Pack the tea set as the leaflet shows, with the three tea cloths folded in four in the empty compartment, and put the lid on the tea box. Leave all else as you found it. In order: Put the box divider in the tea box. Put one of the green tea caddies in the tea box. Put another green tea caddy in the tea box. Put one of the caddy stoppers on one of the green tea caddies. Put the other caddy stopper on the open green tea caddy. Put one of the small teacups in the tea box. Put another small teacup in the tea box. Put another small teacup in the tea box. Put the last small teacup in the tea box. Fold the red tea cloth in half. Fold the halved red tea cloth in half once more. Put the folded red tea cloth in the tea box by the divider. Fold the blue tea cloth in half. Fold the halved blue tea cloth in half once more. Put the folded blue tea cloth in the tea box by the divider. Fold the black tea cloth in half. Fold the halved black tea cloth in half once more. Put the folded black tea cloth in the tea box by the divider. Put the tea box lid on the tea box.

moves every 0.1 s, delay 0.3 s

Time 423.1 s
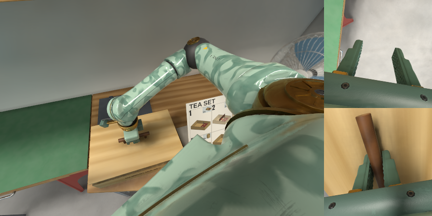C552 R473635310500600500472500596015e530557347 L399600246500600500534500406049e381548176 E458552

hold
hold
hold
R501499500
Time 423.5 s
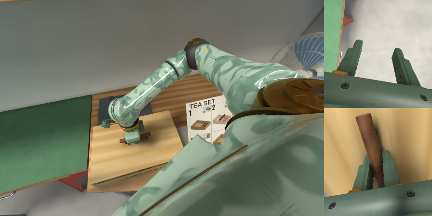C552 R474636309501600500473500596015e531558347 L399600246500600500534500406049e381548176 E458552

R501500499501499500500
R501502499
R501502499
R501502500
R501502500
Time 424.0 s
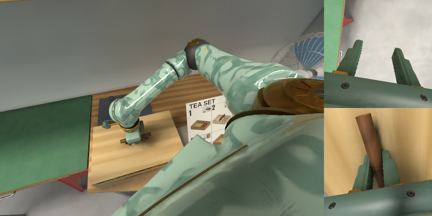C552 R475637309501600501472499596015e531559347 L399600246500600500534500406049e381548176 E458552

R500502500
R500501499
R500500499
hold
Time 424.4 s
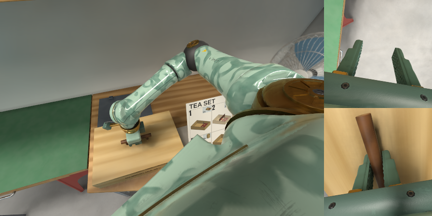C552 R475638310502600501472500596015e530559347 L399600246499600500534500406049e381548176 E458552

hold
hold
R499501499
hold
R499501499
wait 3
R499499499
hold
R499497500
hold
hold
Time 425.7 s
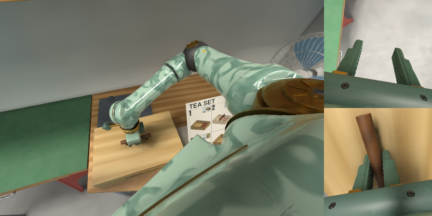C552 R474638309501600501472500596015e530560347 L399600246500600500534500406049e381548176 E458552

hold
R500500500
R500501499
R501501499
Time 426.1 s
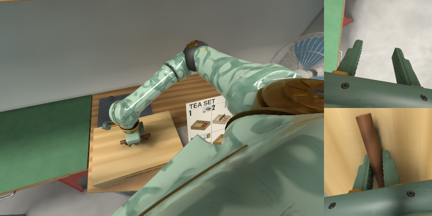C552 R474638309501600501472500596015e530559347 L399600246499600500534500406049e381548176 E458552

R501501500
R501502500
hold
R500502500
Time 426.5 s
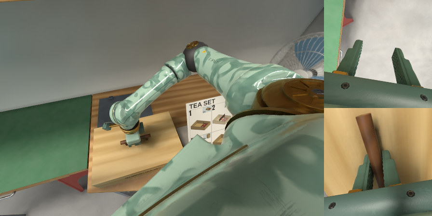C552 R474639309501600501472500596015e530560347 L399600246499600500534500406049e381548176 E458552

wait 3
R501503500
R501505500
R501506499
R501508499
R501509499
R501510499
hold
R501509499499500499500
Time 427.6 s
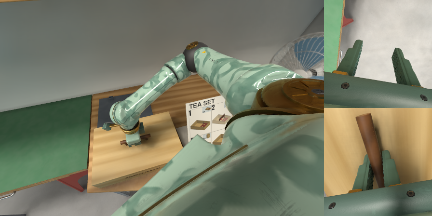C552 R474639310501600501472499596015e530560347 L399600247499600500534500406049e381548177 E458552

hold
hold
R501506500
R501504500
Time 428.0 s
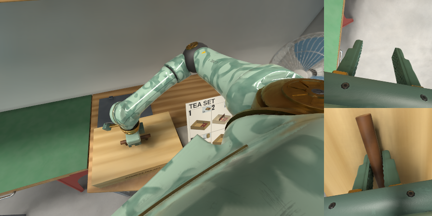C552 R474639310501600501472500596015e530561347 L399600247499600500534500406049e381548177 E458552

R501501500
R501500500500500500535
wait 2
R500499499
hold
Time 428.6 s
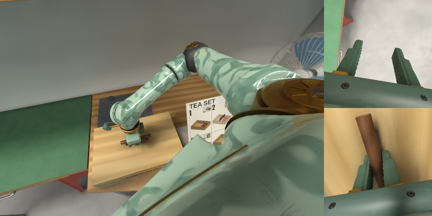C552 R474639309501600501472500596036e531560347 L399600246500600500534500406049e381548176 E458552

hold
hold
R501498500
R500495500500500500507
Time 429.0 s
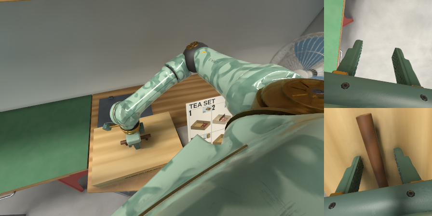C552 R474639309501600500472500596050e530560347 L399600246499600500534500406049e381548176 E458552

R500490500
R500485500500500500514
R500481500
R499479499500500500506
R497478495
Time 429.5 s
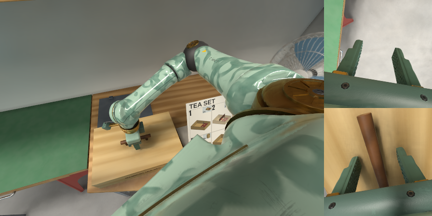C552 R474636309501600501472500596065e531558347 L399600246500600500534500406049e381548176 E458552

R495478491499501501506
R492477485
R489476481500500500504
R487476476
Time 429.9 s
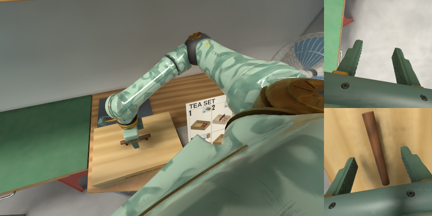C552 R473628308500600500472500596077e529552348 L399600246499600500534500406049e381548176 E458552

R486476474500500500505
R485475474
R486476475499500500503
R487478478
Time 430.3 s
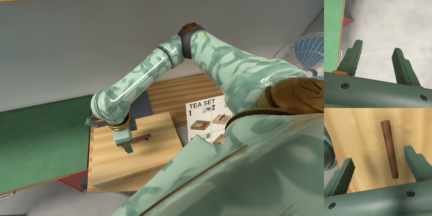C552 R469618300500600500473500596086e519545346 L399600246499600500534500406049e381548176 E458552

R489481481
R493487485
R496492490
R498496496
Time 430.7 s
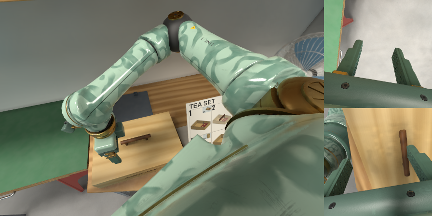C552 R463608290500600500473500596088e510538341 L399600247499600500534500406049e381548176 E458552

hold
hold
hold
hold
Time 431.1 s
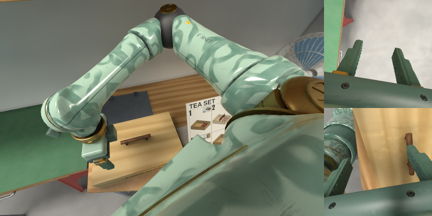C552 R461605286500600500473500596088e507536340 L399600247499600500534500406049e381548176 E458552

hold
hold
hold
hold
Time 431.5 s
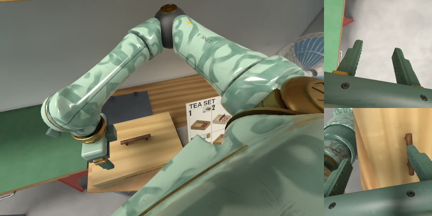C552 R461605286500600500473500596088e507536340 L399600247500600500534500406049e381548176 E458552

hold
hold
hold
hold
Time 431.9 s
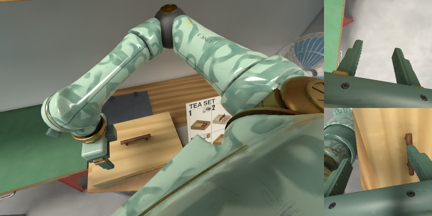C552 R461605286500600500473500596088e508536340 L399600246500600500534500406049e381548176 E458552

done
